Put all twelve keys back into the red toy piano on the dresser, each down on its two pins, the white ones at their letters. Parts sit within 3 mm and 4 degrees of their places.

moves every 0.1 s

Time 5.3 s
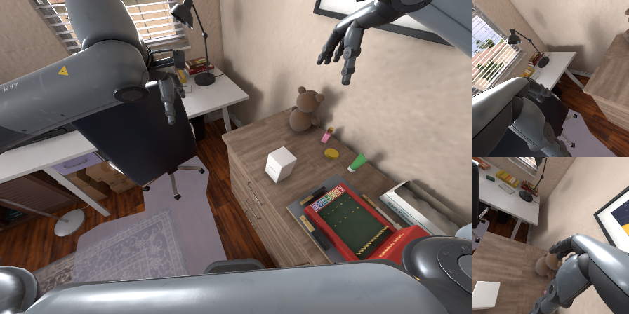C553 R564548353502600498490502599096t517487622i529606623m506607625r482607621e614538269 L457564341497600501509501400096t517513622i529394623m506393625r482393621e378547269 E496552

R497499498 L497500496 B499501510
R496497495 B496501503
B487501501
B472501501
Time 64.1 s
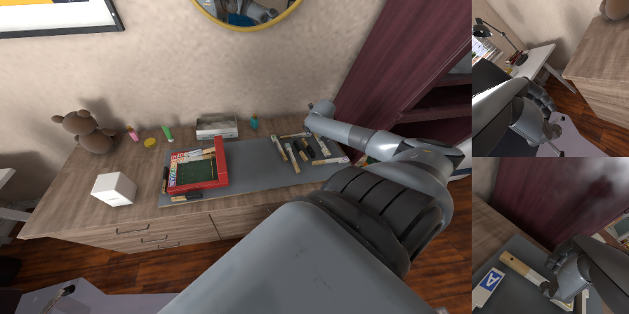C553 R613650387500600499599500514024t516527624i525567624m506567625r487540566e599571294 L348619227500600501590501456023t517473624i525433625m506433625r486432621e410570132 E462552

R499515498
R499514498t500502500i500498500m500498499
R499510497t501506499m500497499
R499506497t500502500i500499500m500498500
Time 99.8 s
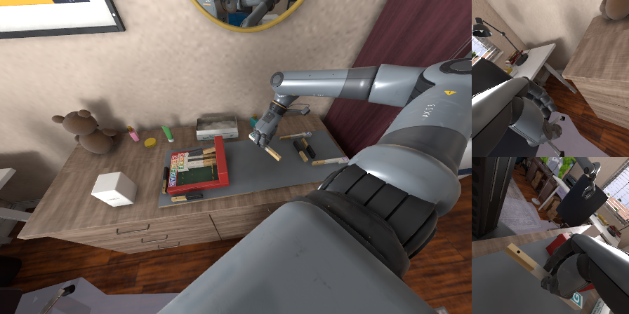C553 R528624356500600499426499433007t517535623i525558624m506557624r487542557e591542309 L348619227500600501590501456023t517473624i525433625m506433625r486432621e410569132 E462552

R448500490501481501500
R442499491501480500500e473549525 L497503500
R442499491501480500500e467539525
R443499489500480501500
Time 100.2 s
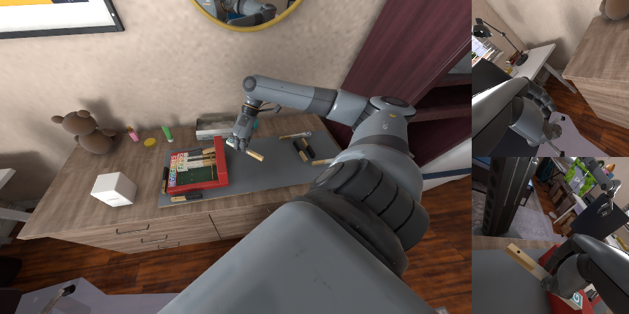C553 R505624351500600500449499414007t517535623i525558624m506557624r487542557e580563318 L348619227500600501590501456023t517473624i525433625m506433625r486432621e410569132 E462552

R445500489500480501500
R446501489500480501500
R446501489500480500500
R445501489500480500500
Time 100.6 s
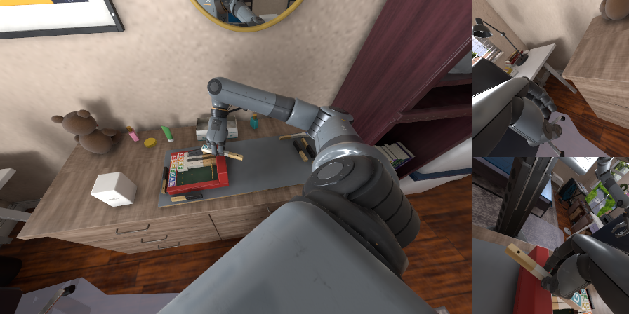C553 R482623346500600499478499403007t517535623i525558624m506557624r487542557e557575327 L348619227500600501590501456023t517473624i525433625m506433625r486432621e410569132 E462552

R445501489500480500500e452501512
R448501489500480500500e455491510
R455500491500481501500e462486508
R466501493500485501500e474486505
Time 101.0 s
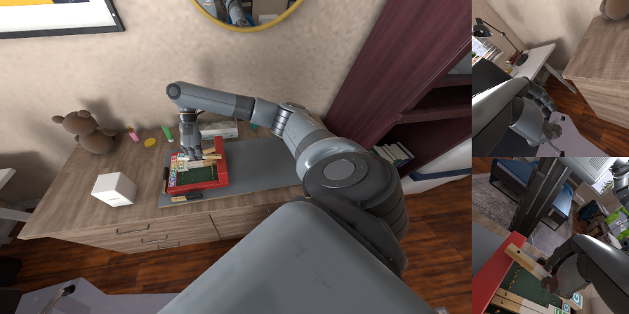C553 R461623341500600498508498400007t517535623i525558624m506557624r487542557e532573332 L348619227500600501590501456023t517473624i525433625m506433625r486432621e410569132 E462552

R478502496500490501500e487487504
R488505498500495501500e500491503
R495511499500498500500e508499501
R498520500e511507499
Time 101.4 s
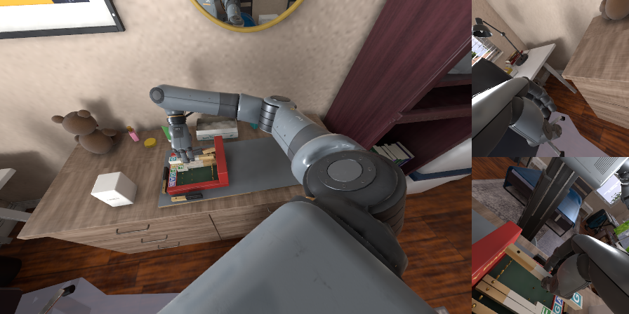C553 R455626340500600498519498402007t517535623i525558624m506557624r487542557e523570332 L348619227500600501590501456023t517473624i525433625m506433625r486432621e410569132 E462552

R498529500e511510498
R498533500
R499529500
R499521499
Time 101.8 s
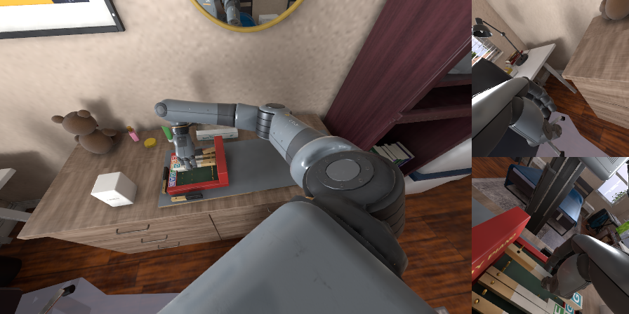C553 R455638340500600498519498402007t517535623i525558624m506557624r487542557e522575330 L348619227500600501590501456023t517473624i525433625m506433625r486432621e410569132 E462552

R499512500
R499506500
hold
R499501500
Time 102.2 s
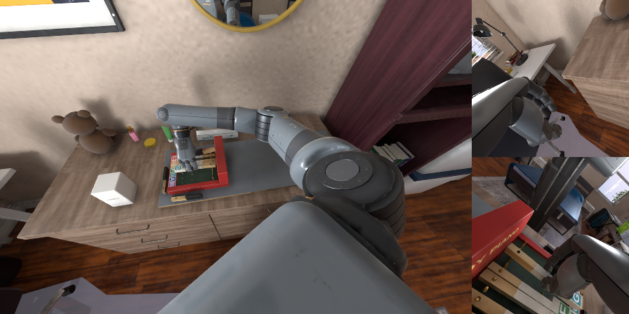C553 R455641340500600498519498402007t517535623i525558624m506557624r487542557e521576330 L348619227500600501590501456023t517473624i525433625m506433625r486432621e410569132 E462552

hold
hold
R500502499500498500500
R500503499499496500500
R500504499498496500500
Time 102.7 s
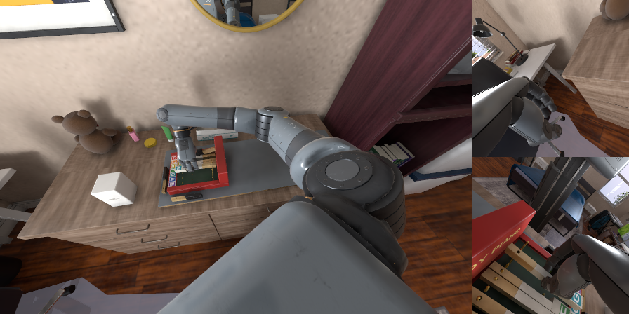C553 R455641340500600498522498402007t517535623i525558624m506557624r487542557e521576330 L348619227500600501590501456023t517473624i525433625m506433625r486432621e410569132 E462552

R499504499499497500500t502521492m500487494r500501499
R499506500
R499507500
R499507500
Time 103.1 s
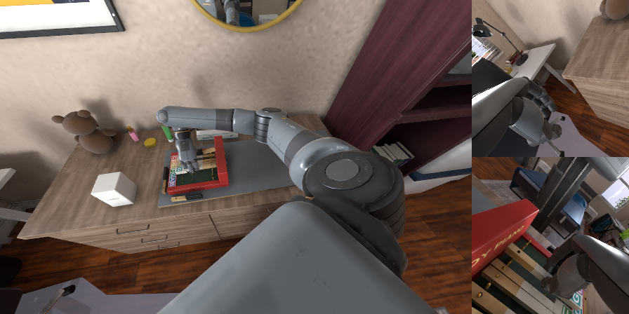C553 R455643340500600497524497403007t517534623i525558624m506557624r486543556e520577329 L348619227500600501590501456023t517473624i525433625m506433625r486432621e410569132 E462552

R498506500
R498506500
R499505500
R499505500500501500500
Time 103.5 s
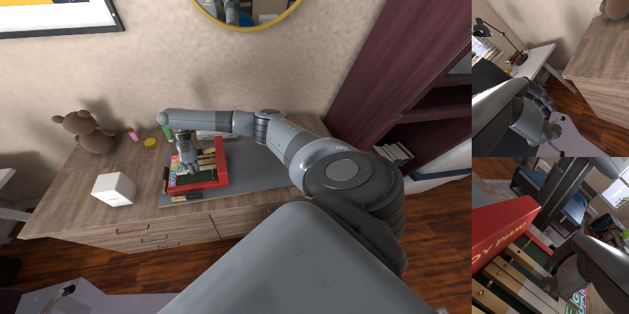C553 R455645340500600497524497403007t517534623i525558624m506557624r486543556e520578329 L348619227500600501590501456023t517473624i525433625m506433625r486432621e410569132 E462552

R498504500
R498503499
hold
hold
hold
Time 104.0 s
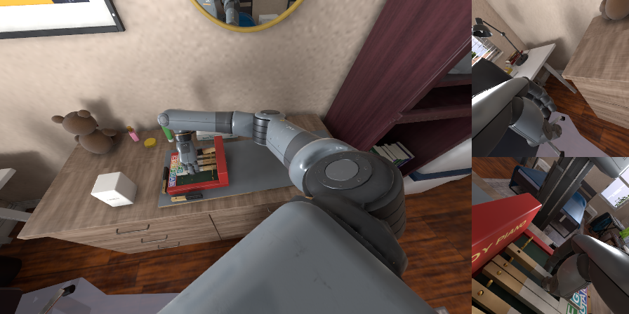C553 R455646340500600497523497403007t517534623i525558624m506557624r486543556e519578328 L348619227500600501590501456023t517473624i525433625m506433625r486432621e410569132 E462552

Rt501512497i500494498m500493497
Rt500501500i500499500m500499500
R499501500t500499500i500501500m500501500
Rt500499500i500502500m500502500
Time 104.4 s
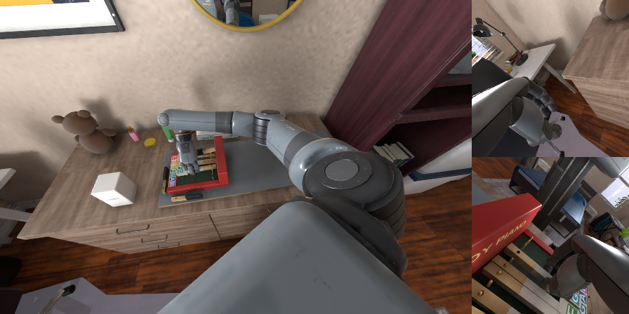C553 R455646340500600497523497403010t517533624i525559625m506558625r486543556e519578328 L348619227500600501590501456023t517473624i525433625m506433625r486432621e410569132 E462552

Rt500499499i500502499m500502499
Rt500498500i500503500m500502500
Rt500496500i500503500m500503500
Rt500496500m500502500
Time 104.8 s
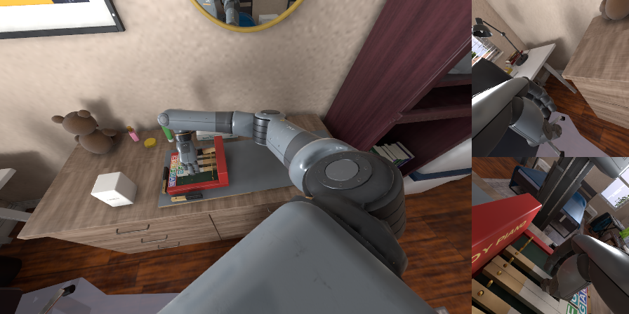C553 R455646340500600497523497403014t517531623i525563624m506562625r486543556e519578328 L348619227500600501590501456023t517473624i525433625m506433625r486432621e410569132 E462552

Rt500496500
Rt500496500
Rt500496500 L498502501
hold
Rt500495501
R499501501
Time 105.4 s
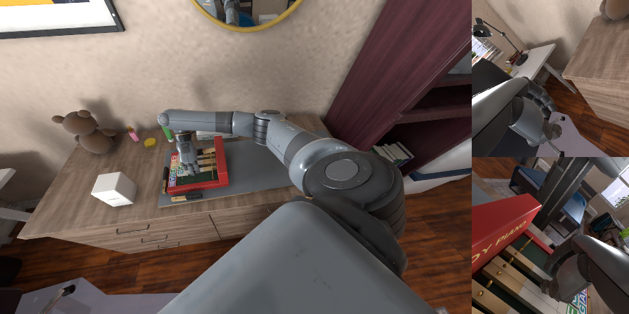C553 R455646340500600497523497403016t517530622i525563624m506562625r486543556e520578329 L348619227500600501590501456023t517473624i525433625m506433625r486432621e410569132 E462552

R499499501
R499494501
R500486501500501500500
R503475502500504500500t500499501m500501500r500500501
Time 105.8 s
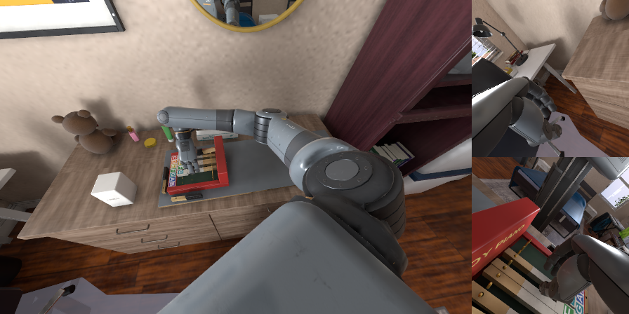C553 R456643340500600497523497403020t517526624i525563624m506562625r486543556e521577329 L348619227500600501590501456023t517473624i525433625m506433625r486432621e410569132 E462552

R509467504500510500500i500503500m500504500r500499505e535484510
R518463507499517500500t500501500r500497506
R526466511499522500500r500498507
R532474514500524500500r500499505
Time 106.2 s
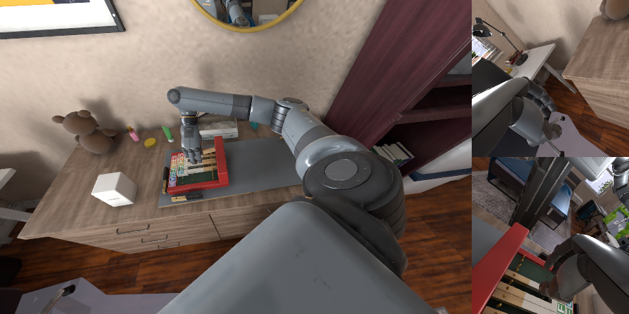C553 R463627344499600497500497400023t517527624i525566624m506566625r487541562e535570333 L348620227500600501590501456023t517473624i525433625m506433625r486432621e410569132 E462552

R534483516500525500500r500500504
R535493516499525500500
R535499516499525499500
R535501516500525499500e549482486
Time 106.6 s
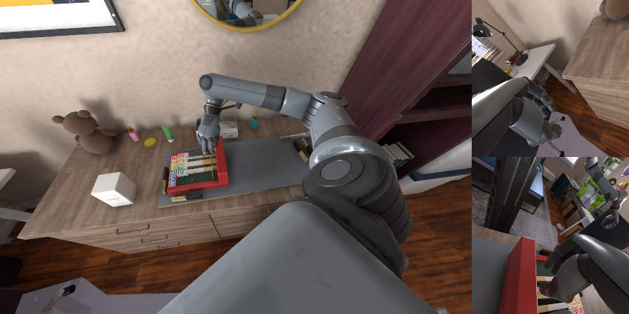C553 R479622351498600498462497408023t517527624i525566624m506566625r487541566e557565330 L348619227500600501590501456023t517473624i525433625m506433625r486432621e410569132 E462552

R535501516500525500500
R535501516500525500500
R534501516500525499500
R534501516500525499500
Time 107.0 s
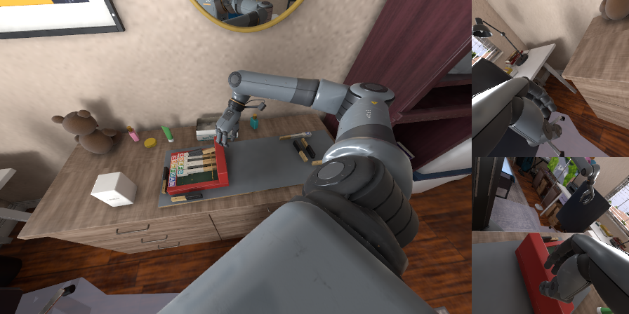C553 R494622359498600499430498429023t517527624i525566624m506566625r487541566e574556324 L347619227500600501590501456023t517473624i525433625m506433625r486432621e410569132 E462552

R535501517500525500500
R535501517500525500500
R535501516500525499500
R534500516500525499500
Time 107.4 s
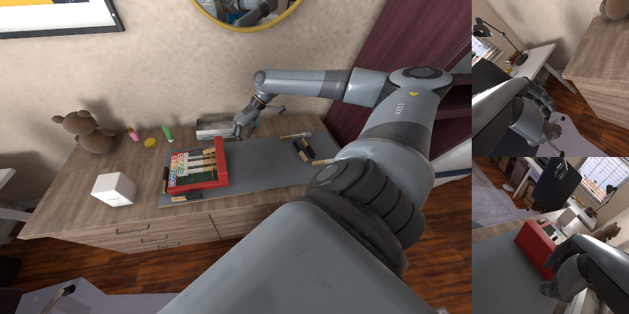C553 R509622366497600499410497456023t517527624i525566624m506566625r487541566e584543315 L348619227500600501590501456023t517473624i525433625m506433625r486432621e410569132 E462552

R534500517500525499500
R534501517500525499500
R534501516501525500500
R535500517501525500500
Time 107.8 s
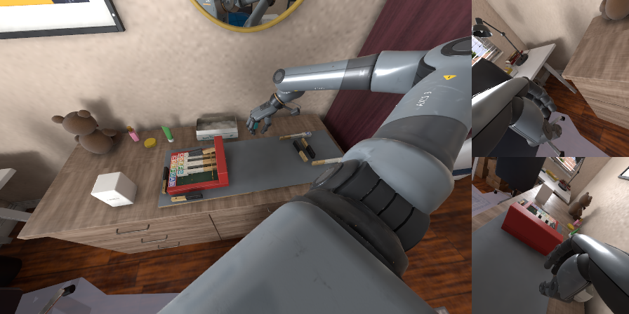C553 R524623374498600500400498493023t517527624i525566624m506566625r487541566e587530308 L348619227500600501590501456023t517473624i525433625m506433625r486432621e410569132 E462552

R534499517500525499500
R534499517500525499500
R534500517500525500500
R534500517500526500500
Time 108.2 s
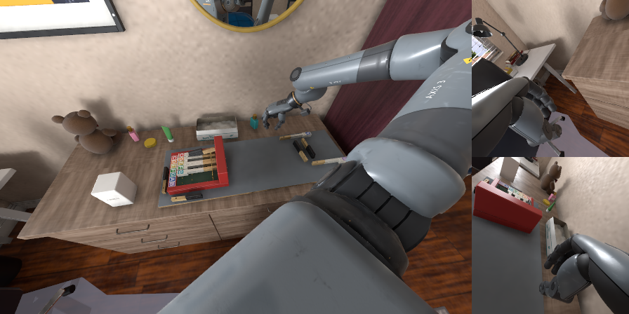C553 R542622382499600501406498535023t517527624i525566624m506566625r487541566e586521304 L348619227500600501590501456023t517473624i525433625m506433625r486432621e410569132 E462552

R534501516500526500500
R533502517500525500500
R533508517500525499500
R533518517500525499500
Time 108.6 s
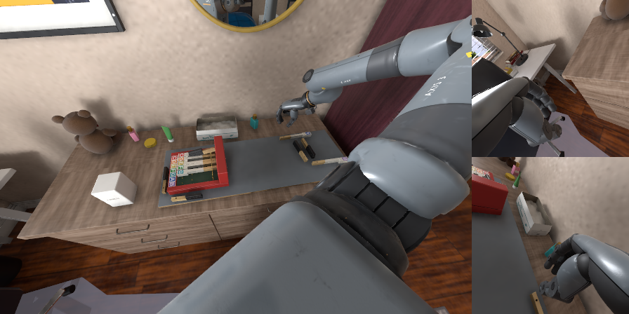C553 R558624390499600501427499568023t517527624i525566624m506566625r487541566e585518303 L348619227500600501590501456023t517473624i525433625m506433625r486432621e410569132 E462552

R532526518500525500500
R532531518500525500500
R528532516500522500500
R517527510500517500500
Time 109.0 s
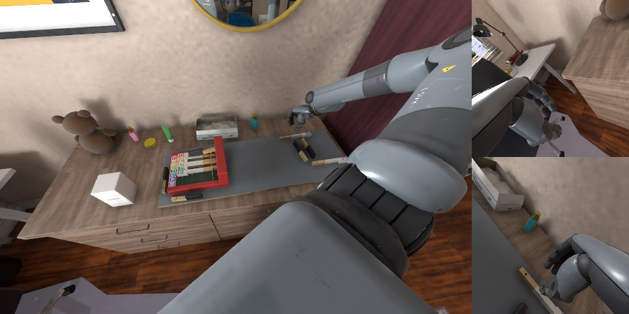C553 R573637397498600500456500590023t517527624i525566624m506566625r487541566e587526306 L348619227500600501590501456023t517473624i525433625m506433625r486432621e410569132 E462552

R507521505499516500500
R502519500499514499500
R499519495500510498500
R499517492500509498500
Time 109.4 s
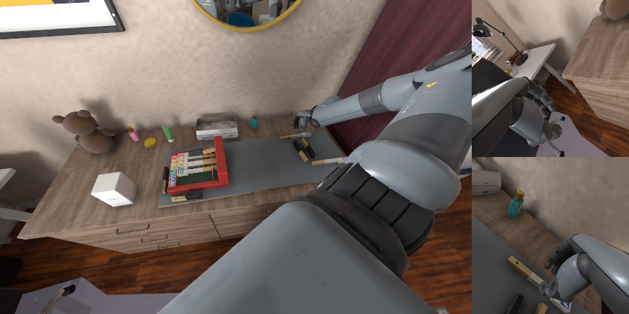C553 R580644400498600497473503596023t517527624i525566624m506566625r487541566e590534307 L348619227500600501590501456023t517473624i525433625m506433625r486432621e410569132 E462552

R496512490501506498500
R492506487501503499500
hold
R489501485
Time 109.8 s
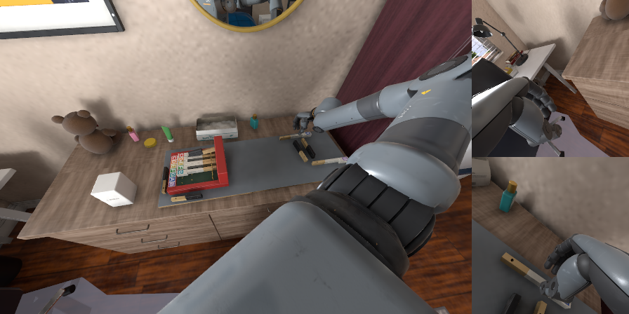C553 R582647401499600496478503598023t517527624i525566624m506566625r487541566e591537307 L347619227500600501590501456023t517473624i525433625m506433625r486432621e410569132 E462552

hold
R491504488e499513505
R491507491500501501500e497516508
R488511488501499500500
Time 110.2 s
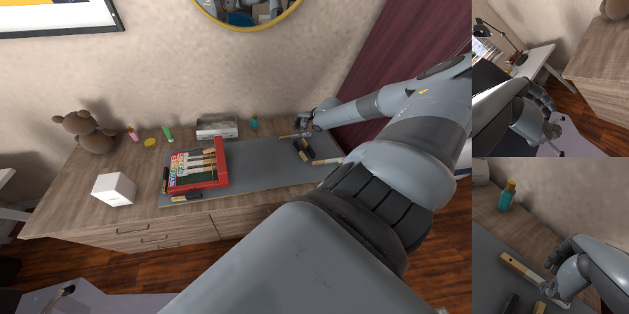C553 R582648402498600496478503598023t517527624i525566624m506566625r487541566e590537308 L348619227500600501590501456023t517473624i525433625m506433625r486432621e410569132 E462552

R488517483501500499500
R490518484
R490517484t500502500i500499500m500498500
R489514484t500505499m500498499
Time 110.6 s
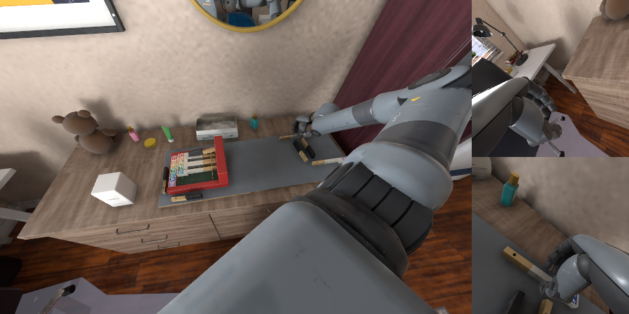C553 R582654401498600496478503597022t517527624i525566624m506566625r487541566e591543308 L348619227500600501590501456023t517473624i525433625m506433625r486432621e410569132 E462552

R489510484t500502500m500499500
Ri500499500
hold
hold
